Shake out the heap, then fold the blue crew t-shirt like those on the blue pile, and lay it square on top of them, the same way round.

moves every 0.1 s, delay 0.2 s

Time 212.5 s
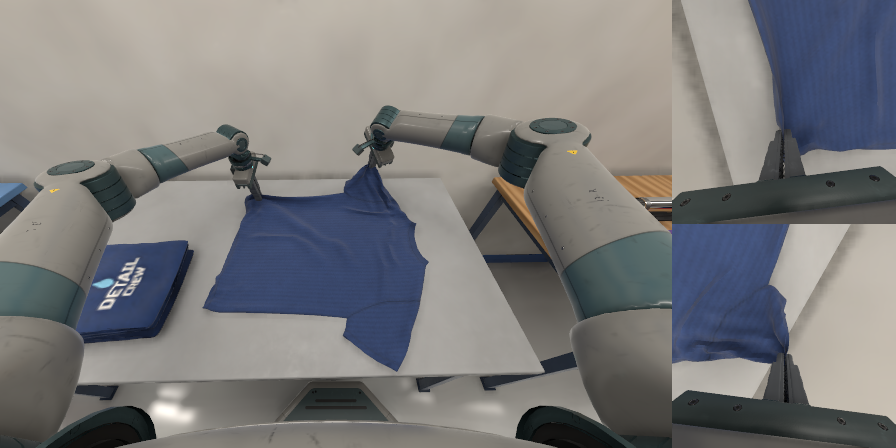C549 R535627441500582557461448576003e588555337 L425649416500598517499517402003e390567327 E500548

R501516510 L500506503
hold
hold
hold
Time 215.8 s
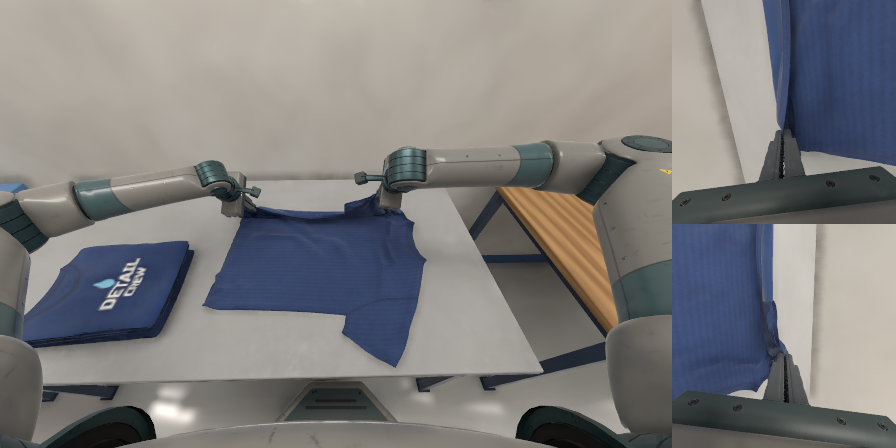C549 R535619383500578563517438577003e618556324 L424643395500586552500552414003e361568305 E500548

R501529467501507506500 L501507490507500500500
R500532470500507505500 L501507491506500500500e496508493
R500534472500506505500 L501508492506500500500e496506494
R500536475500506505500 L500507493506500500500e497507494
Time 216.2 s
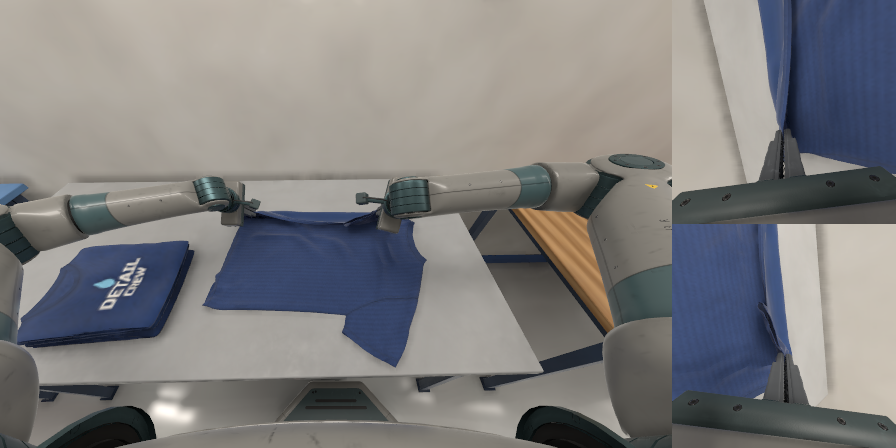C548 R535627372499577564528439574003e619564323 L425645392500581558501558419003e359571302 E500548

R500538477501506505500 L500509493506500500500
R501539480501506504500 L501509493505500500500
R500539482501505504500 L501509493505500500500
R500533486500504503500 L501508495
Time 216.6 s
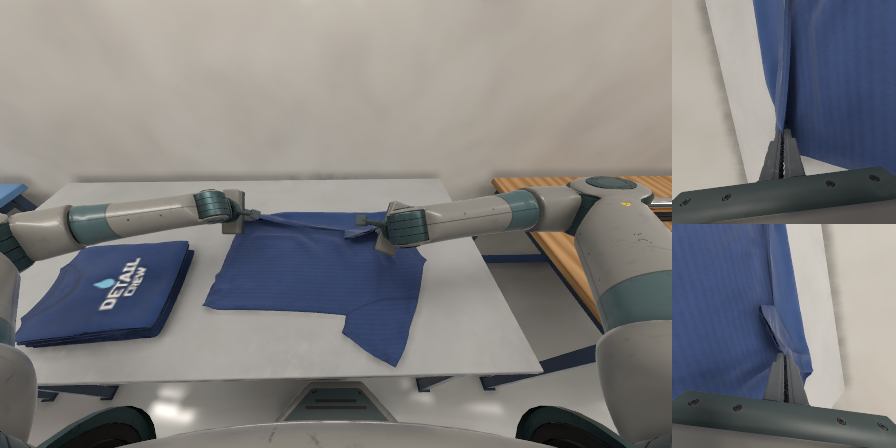C548 R535639364500577564537441572003e619575321 L424649390500577563501563423003e358574299 E500548

R501526491500503503500 L500506496503500500500
R501515495
L500501498
hold
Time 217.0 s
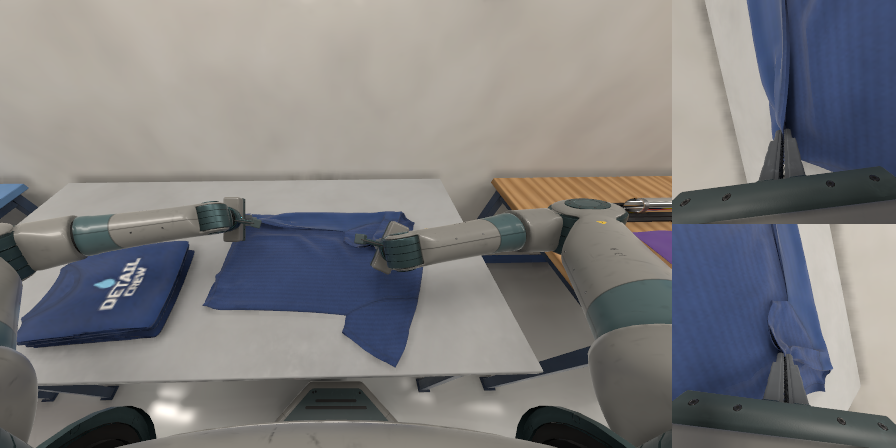C548 R535650360500577564542442570003e618583319 L425651389500575566501566425003e357576298 E500548

R500500499
hold
hold
R500501496 L500501498
R500503493500501501500e498503500 L500502496
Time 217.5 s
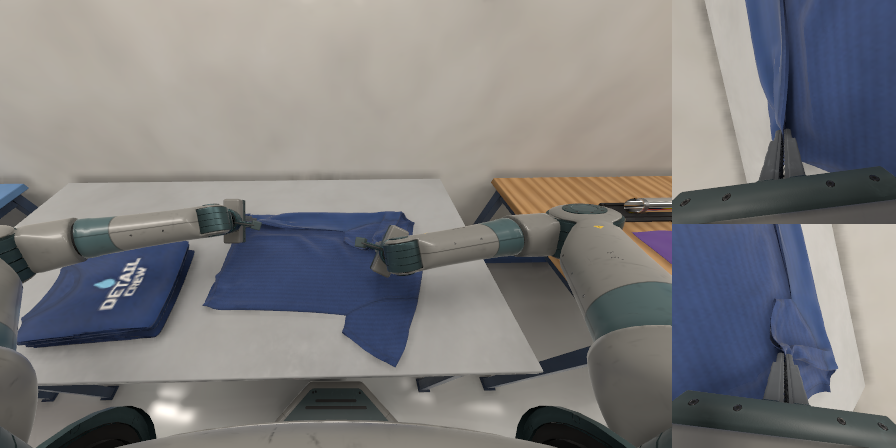C548 R535651360500577564542442570003e618584319 L425652388500575567501567425003e357576298 E500548

R499505490500502502500e497505500 L500503494501501501500
R499506490501503502500 L501503493
R500504492
hold
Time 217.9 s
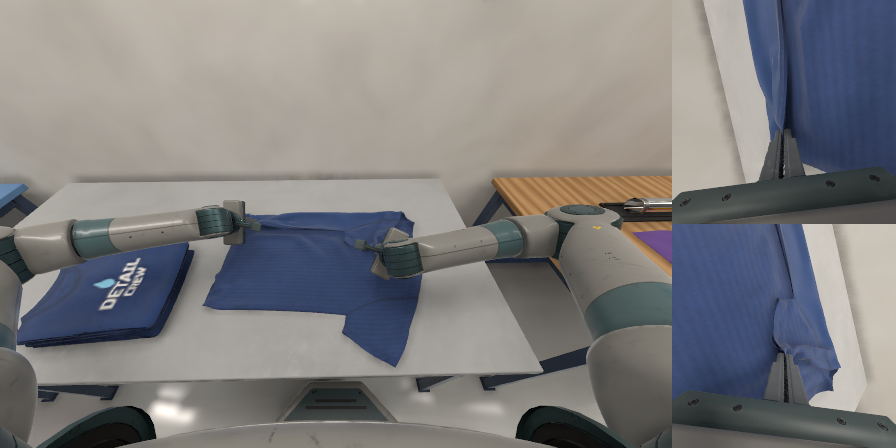C548 R534652358500577564544443569003e618585319 L424653387500574567500567426003e357577297 E500548

hold
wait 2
R500500499500500500513 L500499499500500500513
hold
hold
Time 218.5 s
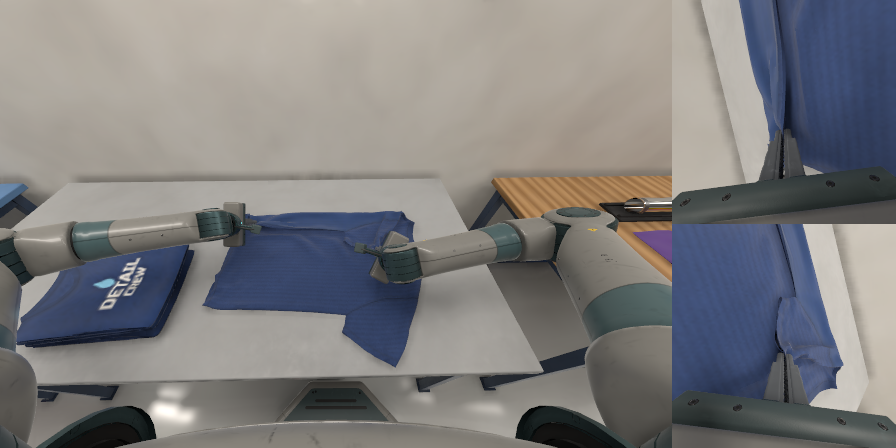C548 R534653357500576565545442568003e617586319 L425653387500574567499567426003e357577297 E500548

hold
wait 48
R498498492 L500499491
R496498483499500500500 L500498482499500500500
R494495472497500500500 L500495470498500500500
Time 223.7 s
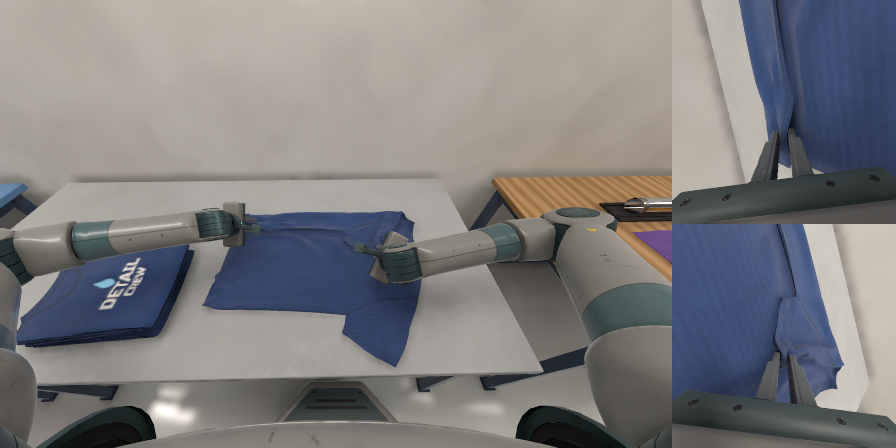C548 R534653357500576565545442568016e617586319 L424653387500574567499567426016e357577297 E500548

R493491465495500500500 L500490463496500499500
R494482464491501501500 L498482462493499500500
R496474466488501501500e494484509 L495474464490499500500
R498470467485502501500e496477511 L493469465486500500500
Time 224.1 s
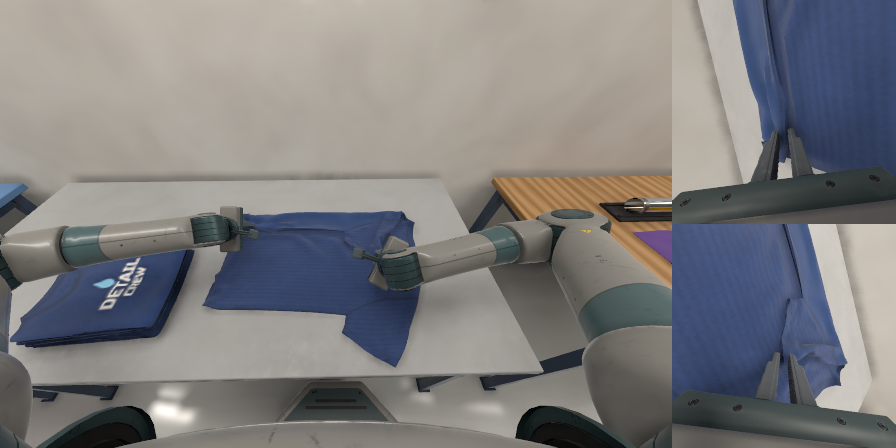C548 R532651349500578562545445570016e615588319 L424651378500576565500565424016e353576292 E500548

R500470465483502501500e497475510 L492469464483500500500
R501472462481503501500e498476509 L491471462481500500500
R502473459480503501500 L490473460480500500500
R503474457480503500500 L488474459480500500500
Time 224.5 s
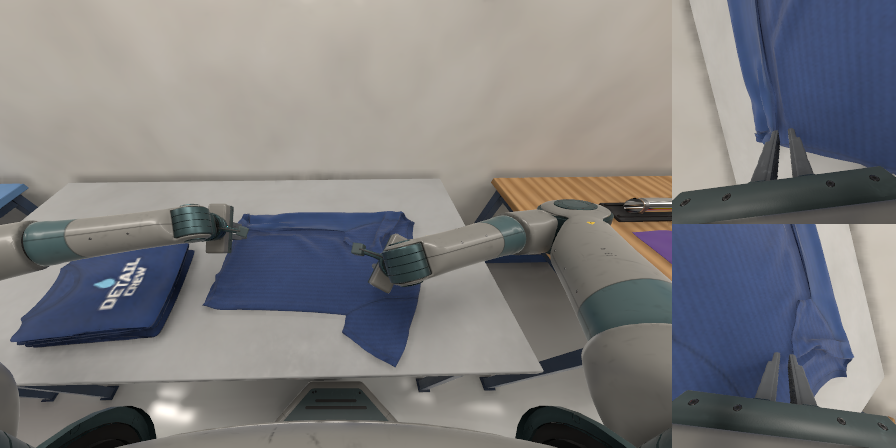C548 R532643338500587549548457577016e614581323 L422643367500585553500553415016e349567289 E500548

R504475456480503500500 L486475458479501500500e493476491
R504480461482502500500 L485476457479501500500e493478490
R503487474487502500500 L485478458480500500500e493480490
L490484469485500500500
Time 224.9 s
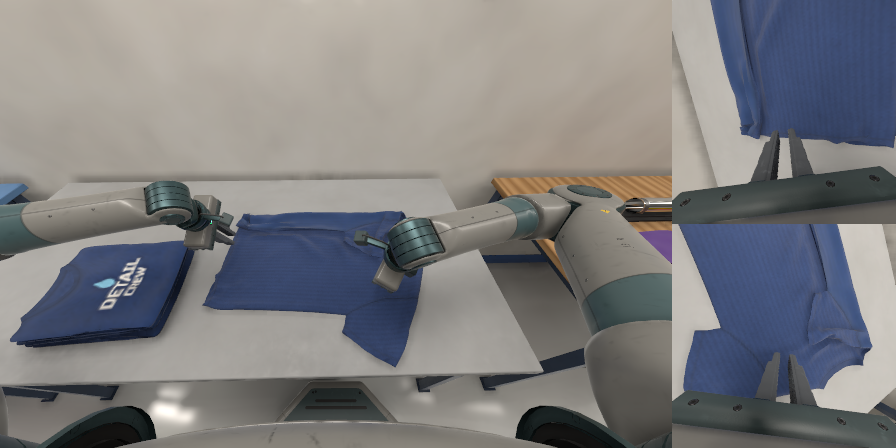C548 R532635325501596529550475583016e614575324 L418635354500594534500534406016e346559285 E500548

L495491482
hold
R501499499
hold
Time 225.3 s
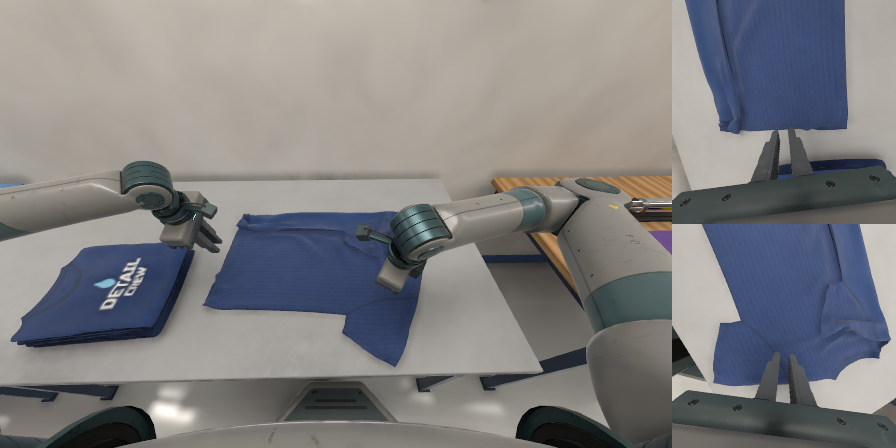C548 R533633320501598521551482584016e614574325 L414631345500598519500519402016e345556283 E500548

hold
hold
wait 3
B496500500
B483500500
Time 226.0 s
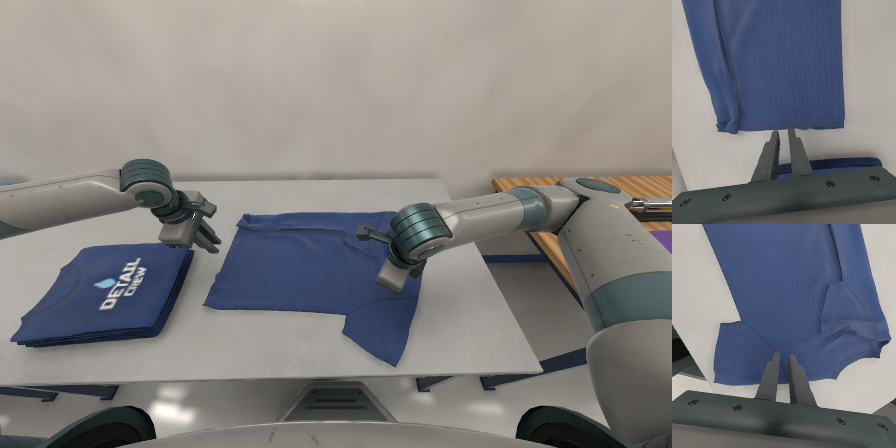C548 R533633320501598520551482584016e614573325 L414631345500598518500518402016e345556283 E500548

B467500501
B454500501
B451500501
B456500501
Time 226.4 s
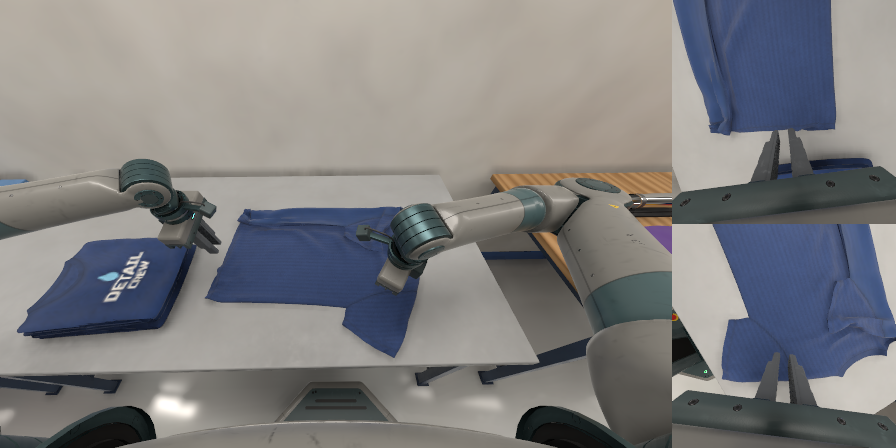C549 R533633319501598520551482584016e614573323 L414631343500598518500518402016e345556281 E500548

B469500501
hold
hold
hold
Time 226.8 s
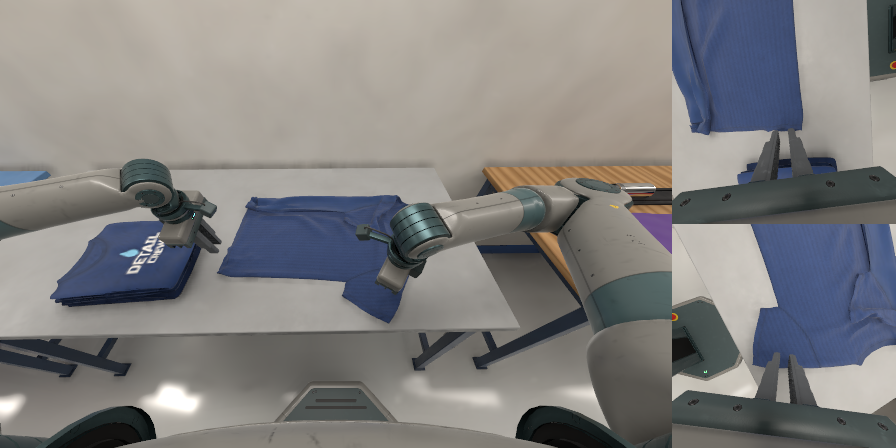C548 R533632321501598521551482584016e614574326 L414630346500598519500519402016e345556286 E500548

hold
L500496495
hold
R501499498
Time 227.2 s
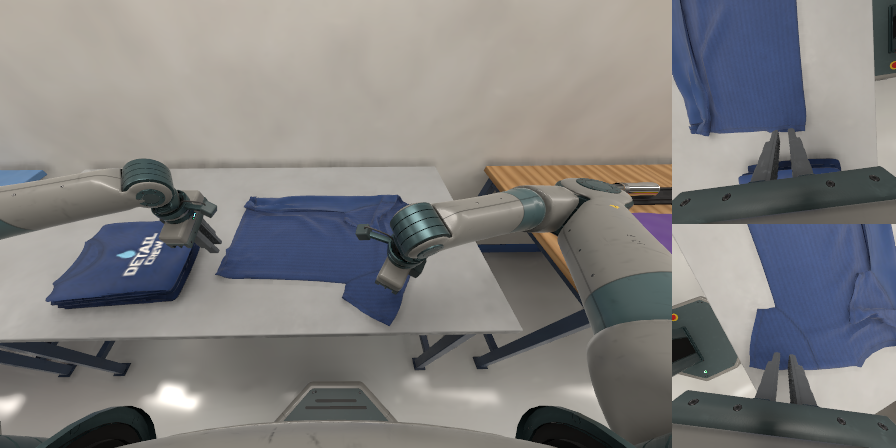C549 R533633320501598520551482584016e614573324 L414631344500598518500518402016e345556283 E500548

hold
hold
hold
hold
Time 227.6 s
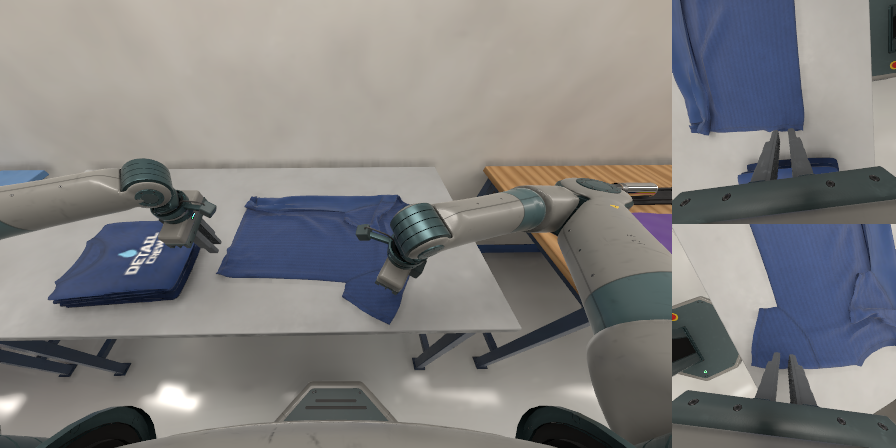C548 R533633320501598520551482584016e614573324 L414631345500598518500518402016e345556283 E500548

R501500498500500500516 L501500498500500500518
R501505495499500500500 L500505497499500500500
R502511491497500499500 L499512495
R503519485495500499500 L498521491497500500500
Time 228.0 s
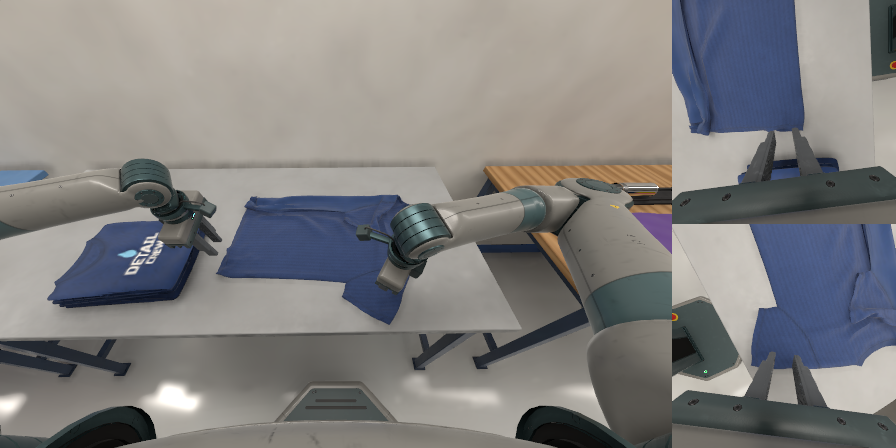C548 R533633320501598520551482584032e614574325 L414631344500598518500518402034e345556283 E500548

R504525481494501498500 L496529488496500500500
R504530477493501498500 L496533486495500500500
R504531477493501498500 L496534486496500500500
R503526480494500499500 L497529488497500500500
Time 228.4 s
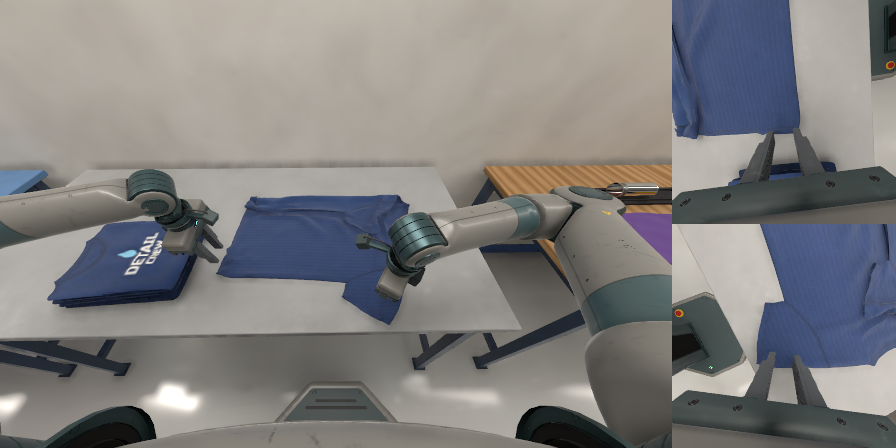C548 R534640315503599514552486584032e614579323 L413639342500599514500514401034e345559283 E500548

R503520484495500499500 L497522490497500500500
R502511490 L498513494
hold
hold
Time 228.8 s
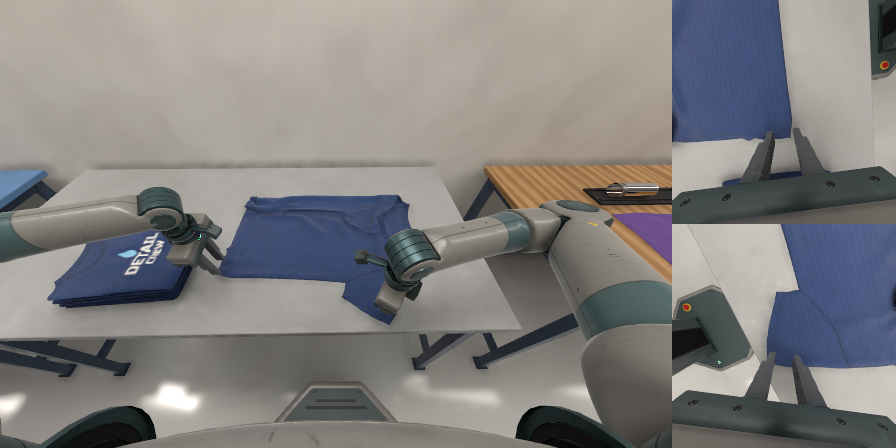C548 R535648309504600508552491585032e614585321 L412648338500599511500511401034e345562282 E500548

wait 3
R500504497 L501503500
R499509495 L500508500
R498517492 L499515500500501501500
R497521491 L498519501
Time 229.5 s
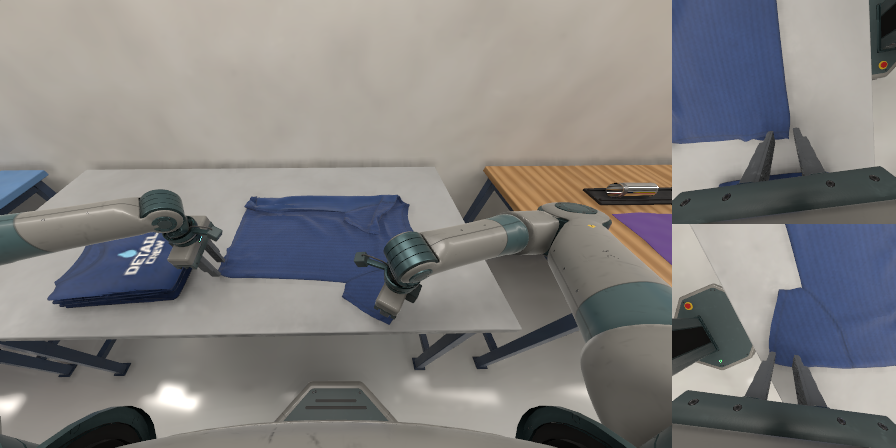C548 R535649309505600508552491585032e614586321 L412649338500599510500510401034e345563282 E500548

R497520491 L498518500
R498516492 L498515501
L499509500501500500500
R500504497 L500504499
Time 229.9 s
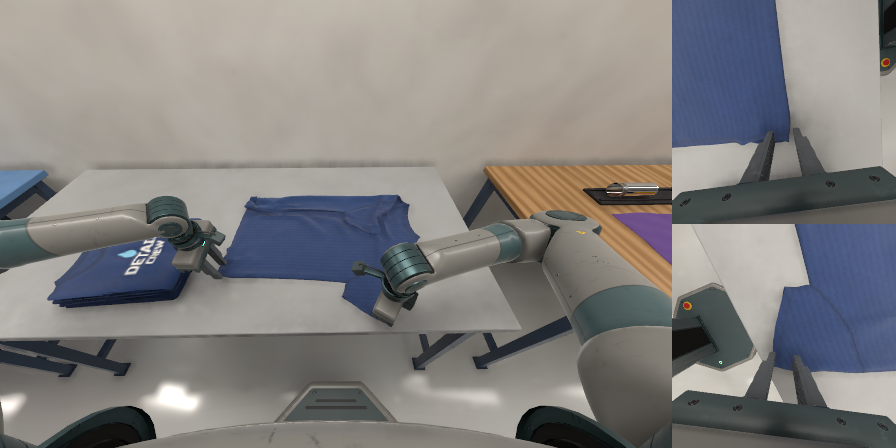C548 R533656306505600508552491585032e613591320 L411655339500599510499510401034e346565283 E500548

hold
hold
hold
hold
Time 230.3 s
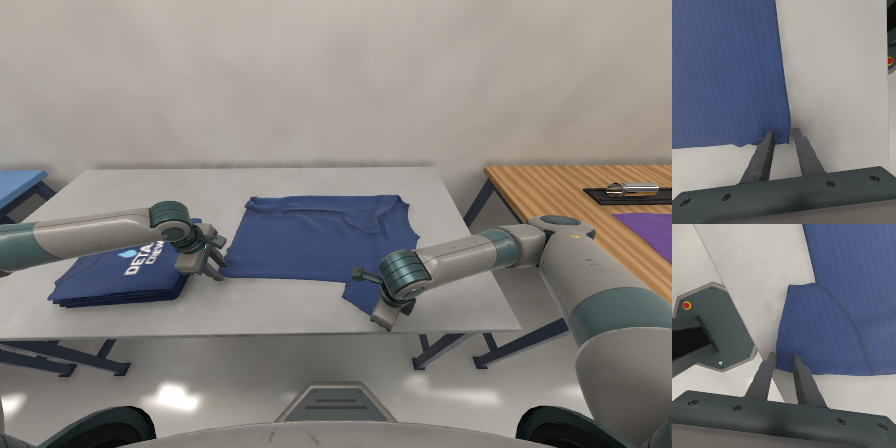C548 R533657305505600508552491585032e612592319 L411656339500599511499511401034e346566282 E500548

R501500499 L501500499
R501501499
L501501500
R501502499 L501502500
hold
L501502499
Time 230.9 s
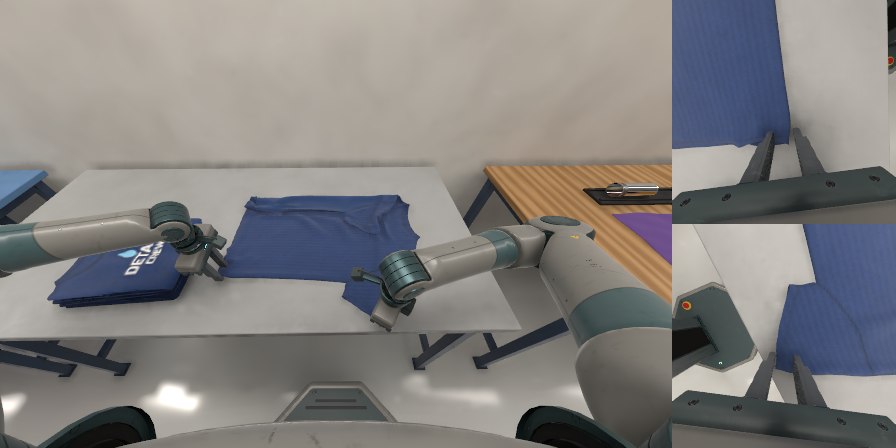C548 R533657305505600508552491585032e613593319 L411657339500599511499511401034e346566283 E500548

L500502499
R500500499 L500502499
R500501499 L500502499
hold
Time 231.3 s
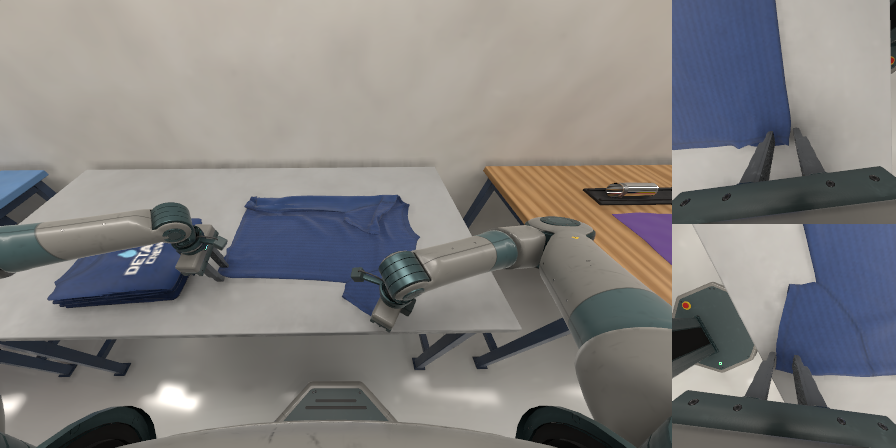C548 R533658305504600508552491585032e613593319 L411658339500599511499511401034e346567283 E500548

hold
hold
R501501500500500500493 L500502500500500500493
hold
R501500500500500500493 L500501500500500500493
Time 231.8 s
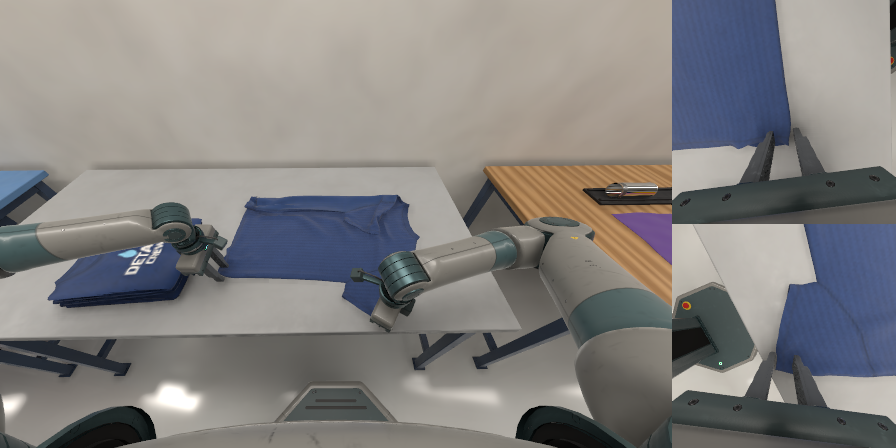C548 R533658306504600508552491585025e612593319 L411658339500599510499510401033e346567283 E500548

R501501500 L500501501501500500493
R501501500500500500493
L501501500501500500493
R500500499500500500496
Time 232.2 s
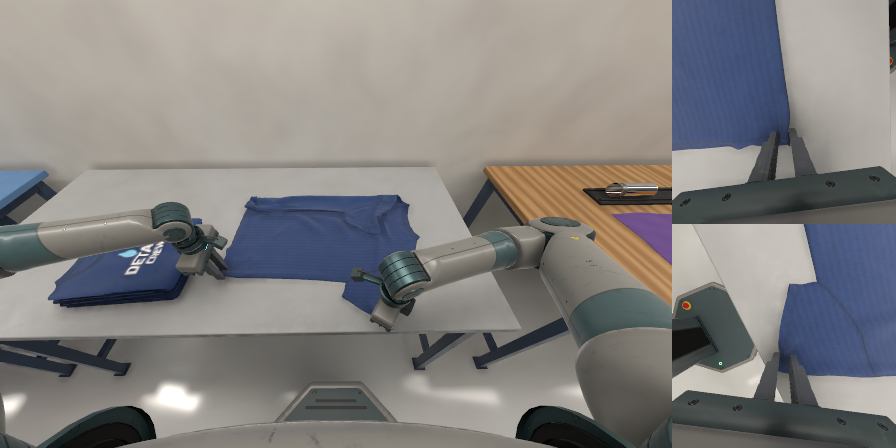C548 R533658306504600508552491585011e613593319 L411658339500599510499510401021e346567283 E500548

L501500499500500500494
R500501499500500500497 L501501499
L500501499500500500497
hold
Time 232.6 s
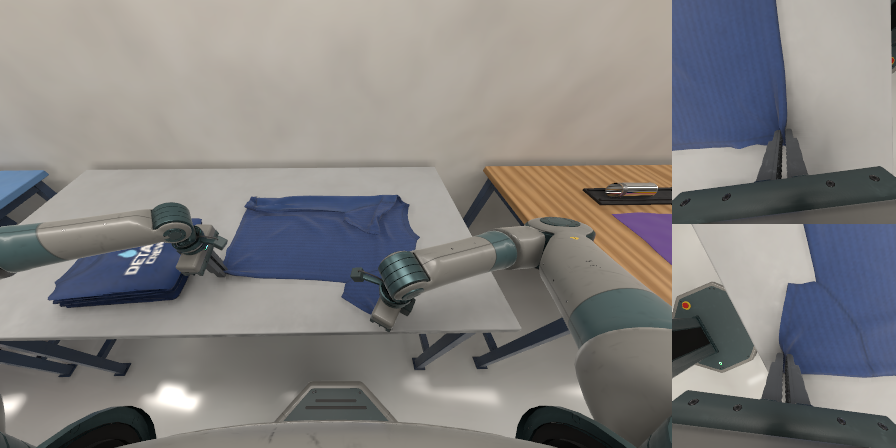C548 R533658306505600508552491585004e613593319 L411658340500599511499511401007e346567283 E500548

L500501499500500500497
hold
R501502499499500500504
L500502499500500501504
R501501499
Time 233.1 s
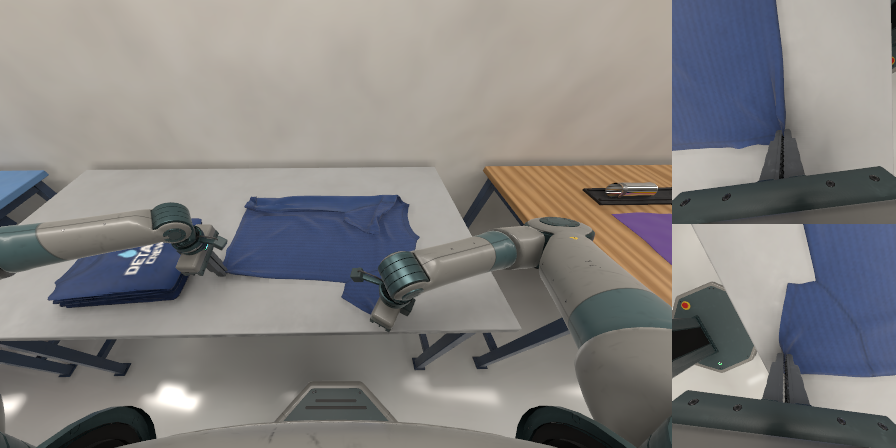C548 R533658306505600508552491585004e612593319 L411658340500599511499511401003e346567283 E500548

hold
L500501498
hold
hold
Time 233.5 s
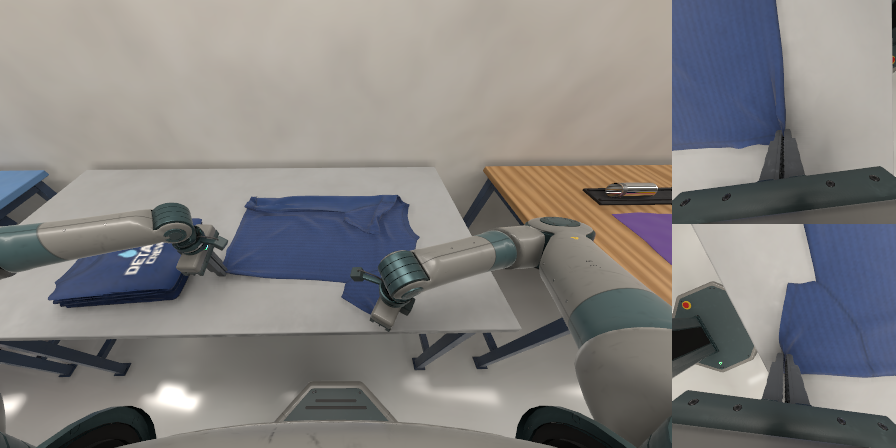C548 R533658306505600507552492585004e613593319 L411658340500599511499511401003e346567283 E500548

hold
L500502499
hold
R500502499
L500501498
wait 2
R501494501497499501500 L500499499498499500500
R501486504494498502500 L500496499497499500500
R501475508490497503500 L500492500495499500500
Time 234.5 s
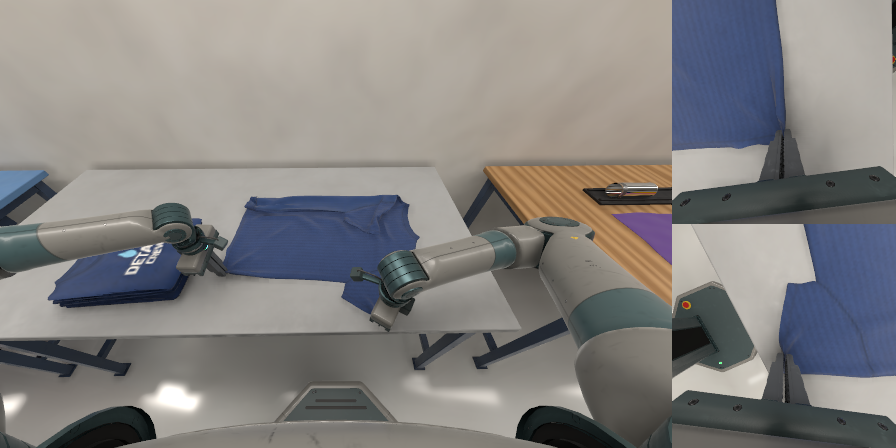C548 R533658306505600507552492585004e613593319 L411658340500599511499511401003e346567283 E500548

R501466511487496503500 L500488501494500500500
R501461514485496503500 L500486502493500500500
R501460517484496504500 L501485503493500499500
R500460519487495504500 L501486504492500500500
